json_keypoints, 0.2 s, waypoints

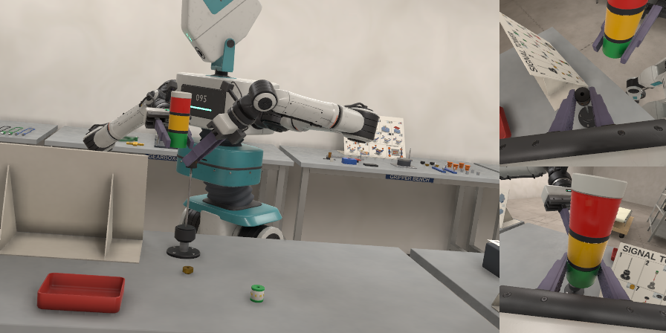R 372 162 281, 39 85 -34, 91 -42 0, 54. L 414 263 255, 21 -66 -72, -95 -31 1, 29. Base. Camera 1518 1425 514, -74 -65 -16, -67 74 11
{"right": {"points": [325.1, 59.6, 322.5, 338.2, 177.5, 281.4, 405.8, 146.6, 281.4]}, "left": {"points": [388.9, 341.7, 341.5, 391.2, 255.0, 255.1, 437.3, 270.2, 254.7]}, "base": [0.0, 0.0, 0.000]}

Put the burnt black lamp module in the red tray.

{"right": {"points": [325.3, 59.8, 322.9, 343.0, 175.6, 281.7, 401.5, 148.9, 281.7]}, "left": {"points": [404.2, 357.1, 361.9, 434.8, 278.6, 275.9, 452.4, 288.0, 275.8]}, "base": [-0.2, 0.0, 0.000]}
